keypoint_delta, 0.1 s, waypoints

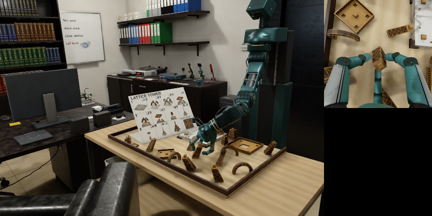R 162 518 1122, -28 86 43, 93 13 33, 42, tips 0 -29 152, 25 15 152, -25 14 152. Base. Camera 594, -1 26 96, 100 4 0

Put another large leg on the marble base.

R500505502494498499502500502t500500500i501500500m499500500 B500500501
